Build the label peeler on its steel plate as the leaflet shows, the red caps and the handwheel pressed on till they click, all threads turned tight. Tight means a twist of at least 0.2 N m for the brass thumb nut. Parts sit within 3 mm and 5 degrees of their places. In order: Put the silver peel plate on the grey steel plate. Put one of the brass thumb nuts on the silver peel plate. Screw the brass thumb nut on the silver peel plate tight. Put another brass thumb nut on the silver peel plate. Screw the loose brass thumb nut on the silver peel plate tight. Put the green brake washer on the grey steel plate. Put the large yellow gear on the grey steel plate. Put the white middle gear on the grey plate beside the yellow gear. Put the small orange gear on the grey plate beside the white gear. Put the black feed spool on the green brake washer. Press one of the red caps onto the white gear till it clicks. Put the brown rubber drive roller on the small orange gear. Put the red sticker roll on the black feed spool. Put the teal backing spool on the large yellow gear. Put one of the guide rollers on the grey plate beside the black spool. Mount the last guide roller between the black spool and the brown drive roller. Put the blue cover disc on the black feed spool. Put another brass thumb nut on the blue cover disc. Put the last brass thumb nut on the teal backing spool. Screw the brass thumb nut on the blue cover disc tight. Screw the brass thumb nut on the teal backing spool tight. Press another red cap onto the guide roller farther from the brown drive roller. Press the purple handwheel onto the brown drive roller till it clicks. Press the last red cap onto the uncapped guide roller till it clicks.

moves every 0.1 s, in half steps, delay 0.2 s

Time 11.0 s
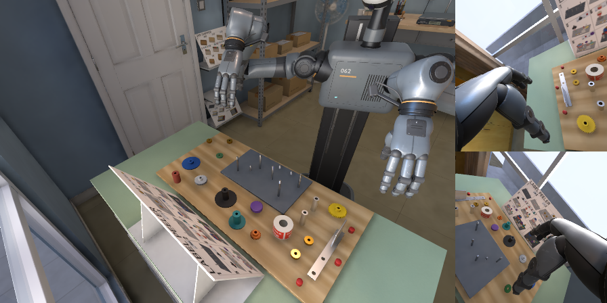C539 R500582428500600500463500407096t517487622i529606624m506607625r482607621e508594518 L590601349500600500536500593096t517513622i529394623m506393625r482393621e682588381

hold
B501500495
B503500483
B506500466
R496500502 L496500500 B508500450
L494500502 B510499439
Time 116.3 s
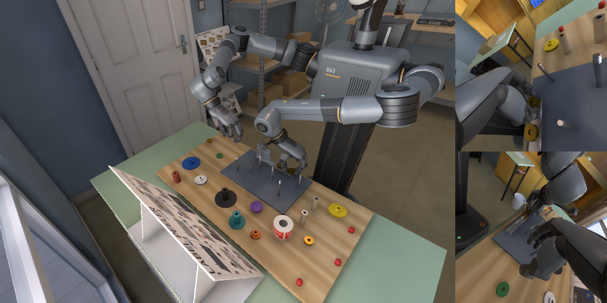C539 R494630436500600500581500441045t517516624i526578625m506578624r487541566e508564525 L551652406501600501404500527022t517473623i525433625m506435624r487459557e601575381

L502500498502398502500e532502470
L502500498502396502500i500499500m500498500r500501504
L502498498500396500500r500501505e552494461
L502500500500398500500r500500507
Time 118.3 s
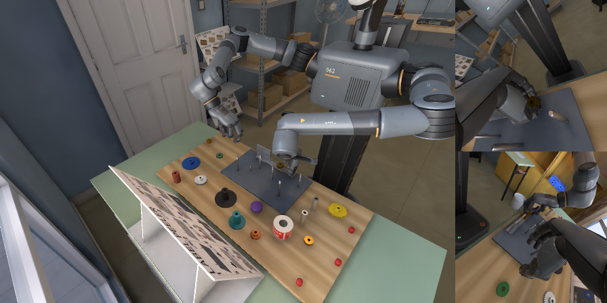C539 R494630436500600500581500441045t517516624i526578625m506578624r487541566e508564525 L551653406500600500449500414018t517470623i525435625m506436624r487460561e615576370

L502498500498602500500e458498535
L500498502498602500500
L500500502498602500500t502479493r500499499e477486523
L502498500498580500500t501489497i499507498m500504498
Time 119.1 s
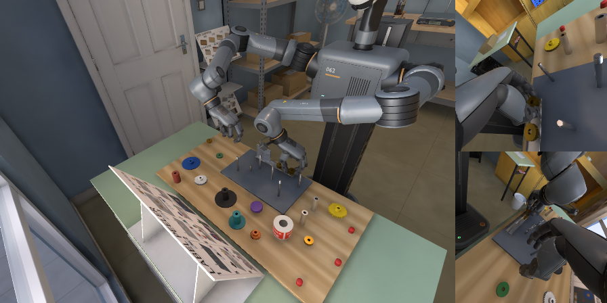C539 R494630436500600500581500441045t517516624i526578625m506578624r487541566e508564525 L551653406501600501404500528020t518471623i525434625m506436623r487458557e601576381

L500500498500436502500t500502500i500497500m500497500e508506492
L502500498500408502500t500503500m500497500
L502500498502398500500r500500501e527510474
L502500498502396500500t499502500r500501504
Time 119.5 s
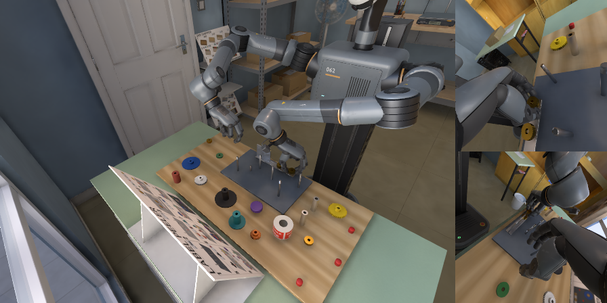C539 R494630436500600500581500442045t517516624i526578625m506578624r487541566e508564525 L551653406500600500400500508025t518473623i525432625m506433624r487459558e602576380

L502498500500396500500t499502500m500499501r500501506e546496463
L502498500502396500500m500499501r500501506
R500500502 L502498500502396500500m500499501r500500504e566486458
L502500500502396500500t500496500i500505500m500505500r500500503
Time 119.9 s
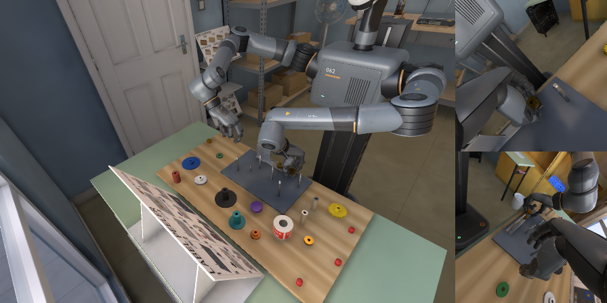C539 R494630435500600500581500442045t517516624i526578625m506578624r487541566e508564525 L551653406500600499423500437029t517476623i526430625m506431624r487460562e609577374

L502500500500396502500e580476463
L502500500502420502500i499505500m500505500
L502498500502460502500t500497501i500504500m500504500
Lt500497501i500501500m500500499
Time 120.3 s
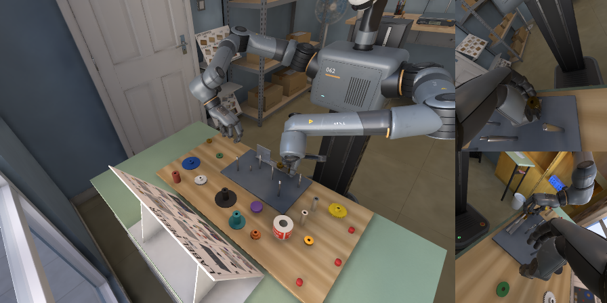C539 R494630436500600500581500442045t517516624i526578625m506578624r487541566e508564525 L551653406501600499489499401024t517474623i525433625m506434625r487460566e624573366

Lt500499501m500499500
Lt501488496i499508497m500507497r500499499
L500500500t502477491i499514495m500513495r500500497
L500500500500508500500t501484494i499511497m500509497
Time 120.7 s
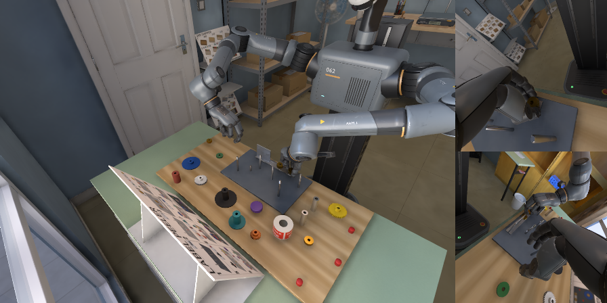C539 R494630436500600500581500442045t517516624i526578625m506578624r487541566e508564525 L551653406500600500507500400022t517473624i525434625m506435624r487460567e628572364

L498498500500544500500t501491497i499507498m500505498r500500497e465512512
R500500500 L498498500500580500500t501489497i499508498m500506498r500500497
L498500500500598500500t502486496i499509498m500507498r500500497e428520534
L498498500498602500500t502482495i499510497m500508497r500500497
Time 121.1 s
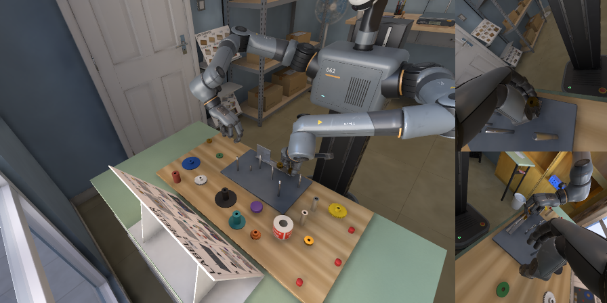C539 R495630436500600500581500441045t517516624i526578625m506578624r487541566e508564525 L551653406500600500493500400018t517471623i525436625m506437624r487460564e625573365

L498498500498604500500t502480494i499512497m500509497r500500497e431508544
L500500500498604500500i499512496
L500500500498602500500t501482494i499511496r500499497e450498539
L500498500498602500500t501483495i499510497m500507497
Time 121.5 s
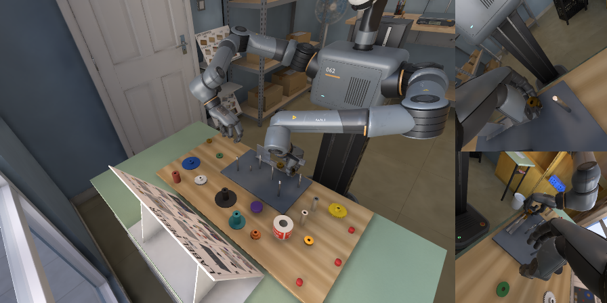C539 R494630436500600500581500441045t517516624i526578625m506578624r487541566e508564525 L551653406500600501427500432018t518471623i525436625m506437624r487460560e610577373

L498498502498602500500t500485495i499509497e472488528
L498500502498596500500t500489497i499507498m500505498
L500498500498562500500t500496499i500503499m500502499
L500498500498524500500t500501500i500500499m500499500r500500501
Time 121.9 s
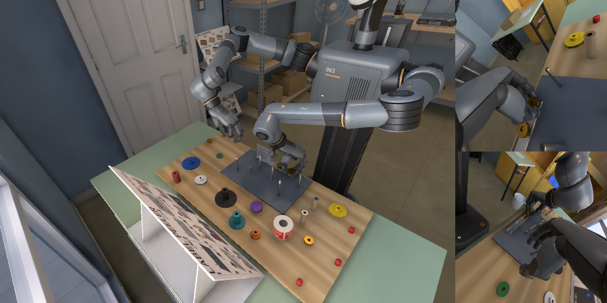C539 R494630436500600500581500442045t517516624i526578625m506578624r487541566e508564525 L551653406500600501400500501018t517471623i525436625m506437624r487459557e602577380

Lt500501500i500499500
L500500500500494500500t500502500i500498500m500498500
L500500500500456502500t500502500i500498500m500498500
L500500500500418502500t500504500i500496500m500494500r500501501e511510487
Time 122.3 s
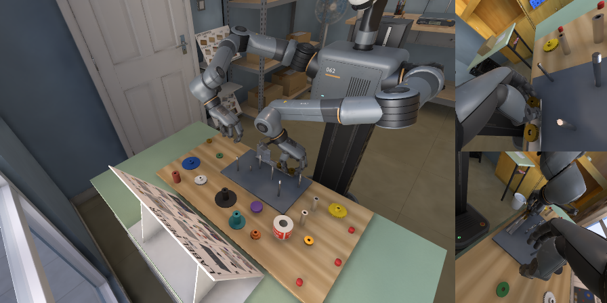C539 R494630436500600500581500442045t517516624i526578625m506578624r487541566e508564525 L551653406501600500404500529021t517473623i525434624m506436624r487459558e601576381

L500500498500400500500i500495500r500501505
L502500498500398500500r500501506e527500474
L502500500502398500500i500499500r500500506
L502498500502396500500r500500504
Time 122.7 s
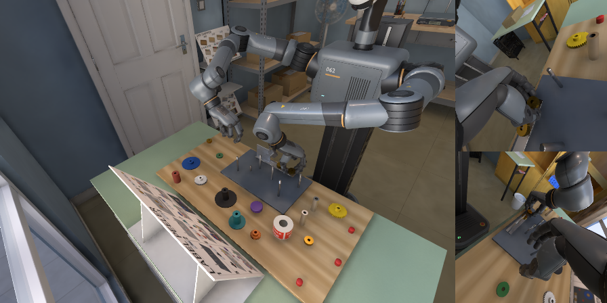C539 R494630436500600500581500441045t517516624i526578625m506578624r487541566e508564525 L550653406500600500402500479029t517476623i526430625m506431624r487460559e604578378

L502498498502396500500e560490458
L502500498500398500500t500498500i500502500m500503500r500500502
L502498500500398500500t500496500i500505500m500505500
L502500502502404502500e576476467
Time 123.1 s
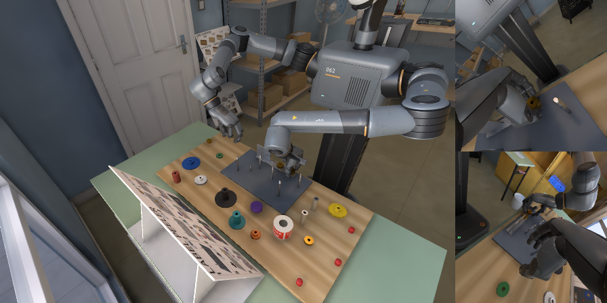C539 R494630436500600500581500442045t517516624i526578625m506578624r487541566e508564525 L551653406500600500445500417031t517477623i526429625m506429624r487460566e614577371

L502498500502440502500t500496500i500505500m500505500
L502498500502478502500t500497500i500504500m500504500
Lt499500500i500500499m500501500
L500500500500500500500t501487497i499507498m500506497r500500499
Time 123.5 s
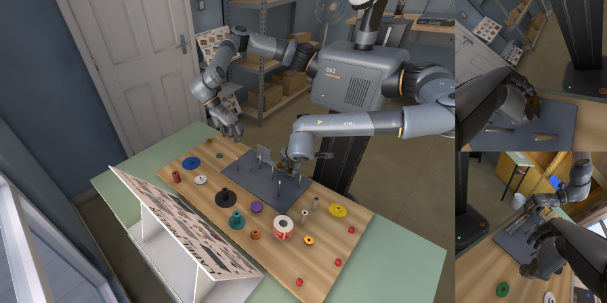C539 R495630436500600500581500442045t517516624i526578625m506578624r487541566e508564525 L551653406501600500505500400023t517473623i525433625m506434625r487460567e627572364

Lt503473490i499514495m500512494r500500497
Lt504466486i499518494m500516492
L500500500500508500500t503470488m500514494r500500497
L500500502500542500500m500515494r500500497
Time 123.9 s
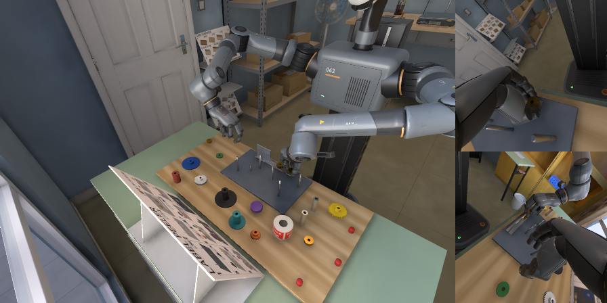C539 R494630436500600500581500442045t517516624i526578625m506578624r487541566e508564525 L551653406500600500507500400019t517471623i525435624m506436624r487460566e628572364

L498500502500580500500t503473489i499516495m500514494r500500497e439524524
L498500500500600500500t504475491i499514496m500513495r500500497
L498500500500604500500t504477492i499512497m500511496r500500497e424512543
L500500502498602500500t503480493m500510496
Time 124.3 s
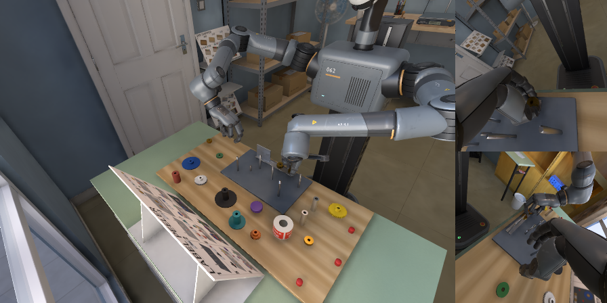C539 R495630436500600500581500441045t517516624i526578625m506578624r487541566e508563525 L551653405500600500476500403017t516470623i525436624m506437624r487460562e622575366

L500500502498602500500t502483495i499510497m500509497r500499497
L500500502498604500500t502484495i499509497m500507497e450500539
L500500502498604500500t502486496i499508498
L500500500498602500500t502487496m500506498r500499499e470486528
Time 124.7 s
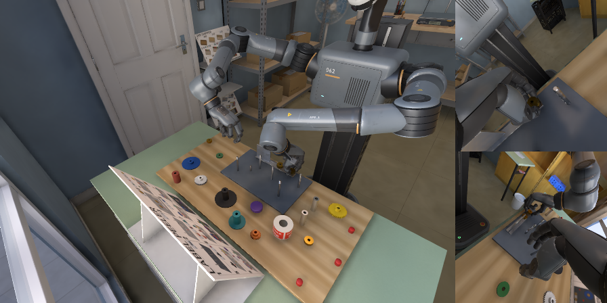C539 R494630436500600500581500441045t517516624i526578625m506578624r487541566e508564525 L551653406500600501416500446018t517471623i525435625m506437624r487460559e608578375

L500500500498596500500t501490497i500506498m500504498
L500500500498562500500t500496499i500502499m500501499e489482513
L500500500500524500500t499500500i500500499m500499500r500501501
Lt500501500i500499500
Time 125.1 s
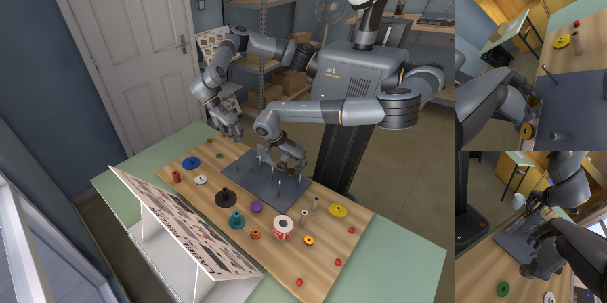C539 R494630436500600500581500441045t517516624i526578625m506578624r487541566e508564525 L551653406500600501402500519019t518471623i525435625m506437624r487458557e602576380

L500500500500492500500t500502500i500498500m500498500e496492504
L500500500500456500500t500502500i500498500m500498500e500490502
L500500498500420500500t500504500i500496500m500494500r500500501
L500500498500400500500m500495500r500500505e519506481
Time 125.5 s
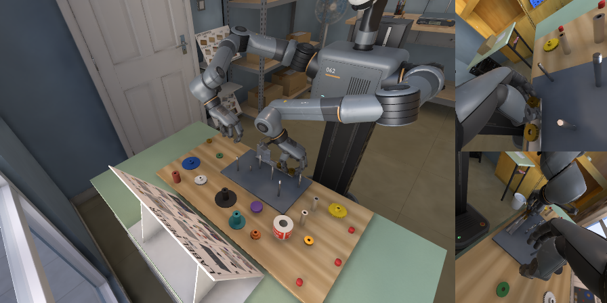C539 R494630436500600500581500442045t517516624i526578625m506578624r487541566e508564525 L551653406500600501404500527023t517473623i525433624m506435624r487459558e601574381

L502502498500396500500r500501506
L502500498500396500500r500501506
L502498498502398500500r500500504
L502498500502398500500r500500503e562496456
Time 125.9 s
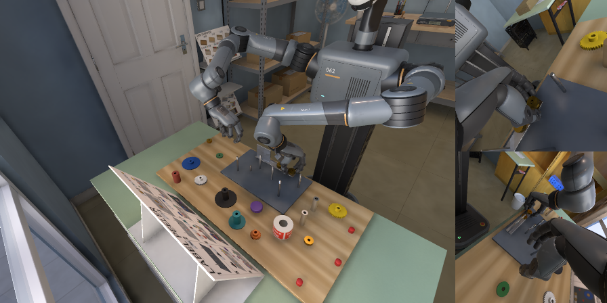C539 R494630436500600500581500442045t517516624i526578625m506578624r487541566e508564525 L551653406500600500408500461031t517477623i526430624m506430624r487460562e605575378

L502500500502396500500t500498500i500502500m500502500
L502500500500396500500t500496500i500504500m500504500e576478461
L502498500500404502500i500504500m500504500
L502496500502440502500t500497500i500504500m500504500
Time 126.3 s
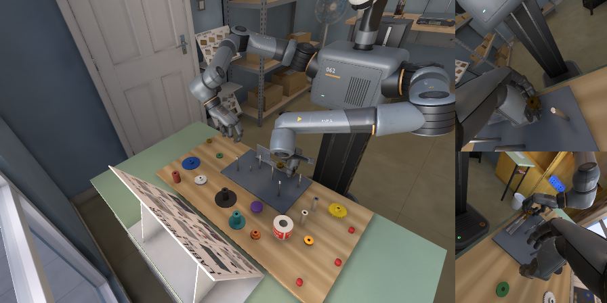C539 R494630436500600500581500441045t517516624i526578625m506578624r487541566e508564525 L551653406501600500461500408031t517477623i526430624m506429624r487460566e617574369

L502498500502478502500t500497500i500504500m500504500
Li500499500m500504500
L498502500t500497500i500499500m500499500
L500502500500506500500t500493499i500505499m500503499e494500502
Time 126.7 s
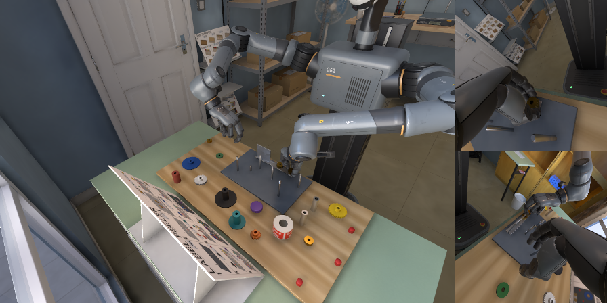C539 R495630436500600500581500442045t517516624i526578625m506578624r487541566e508564525 L551652406500600500506500400023t517473623i525434625m506434624r487460566e628571365

L500500500500542500500t502480494i499513497m500510496r500500498e465512512
L500500500500582500500t502479493i499514496m500511496r500500497
L498502502500600500500t502480493i499513496m500512496e426524534
L498500502500602498500t502479493i499513496r500500497
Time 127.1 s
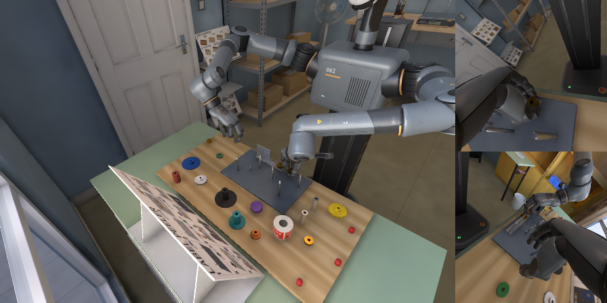C539 R495630436500600500581500442045t517516624i526578625m506578624r487541566e508564525 L551653405500600500493500400019t517470623i525434625m506435624r487460566e625572366

L500500502498602498500t502478492m500511496r500500497e432510544
L500500502498602500500t501477492i499514496
L500500502500602500500t501478492i499513496m500510496r500500497e450502539
L500500502500602500500t501480493i499512496m500509496
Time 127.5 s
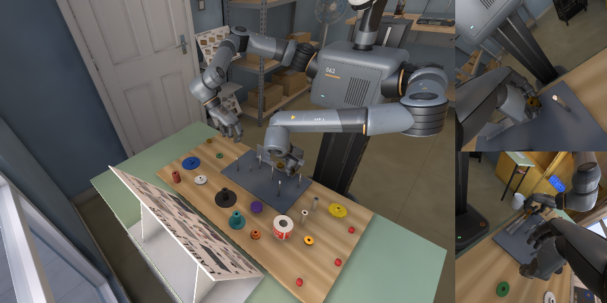C539 R494630436500600500581500441045t517516624i526578625m506578624r487541566e508564525 L551653406500600501427500432017t518470623i525436624m506437624r487460562e610576373

L500500502498602500500t501483494i499510497m500508497r500499497e472488528
L500500502498596500500t500488497i499507498m500506498
L500500502498562500500t500496499i500502499m500502499r500500501
L500500500498524500500t500501500i500499500m500499500
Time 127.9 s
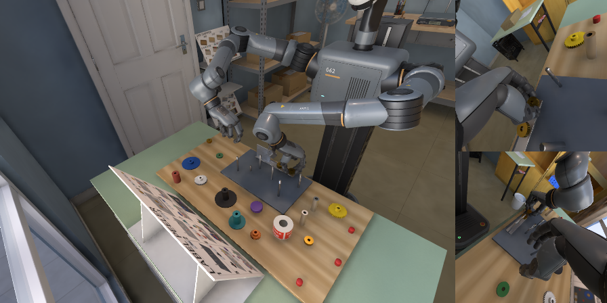C539 R494630436500600500581500442045t517516624i526578625m506578624r487541566e508564525 L551653406500600501400500501018t518470623i525436625m506437624r487460559e602576380

Li500499500
L500500500500494502500t500501500i500498500m500498500
L500500500500464502500t500502500i500498500m500498500
L502500500500430500500t500505500i500495500m500494500r500500501e508506492
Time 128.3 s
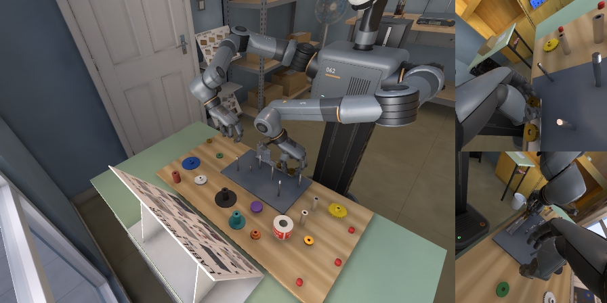C539 R494630436500600500581500442045t517516624i526578625m506578624r487541566e508564525 L551653406501600500404501529021t518472623i525434625m506435625r487460560e601575382

L502500498500414500500r500500504
L500500498500410500500t499503500i500497500r500500505e523504479
L500500498500410500500m500499500r500500505
L500498498500410500500e540500468
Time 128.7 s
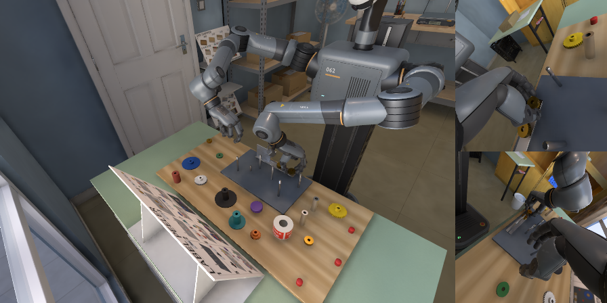C539 R494630436500600500581500441045t517516624i526578625m506578624r487541566e508564525 L551653406500600500401500486030t518476623i526430625m506430625r487460561e603576379

L502500498502412500500i500501500
L502500500502412502500t500497500i500503500m500503500r500500501e556488463
L502500500500410502500t500495500i500505500m500505500
L502498498500416500500i500505500m500505500
